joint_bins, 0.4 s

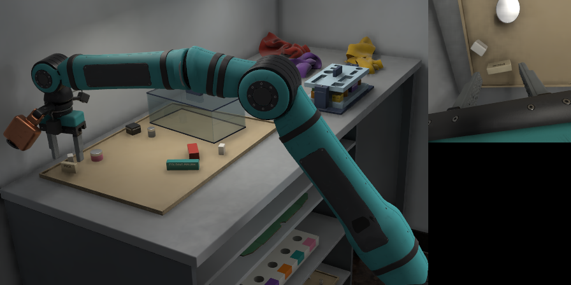R joints -9 30 65 0 85 -89, 938 144 55, 0 -1 -100, -99 -14 0, 64. Base. Camera -153 1224 735, 47 -78 -41, -87 -49 -6

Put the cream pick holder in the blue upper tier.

128 128 134 128 122 132 147 128 128 128
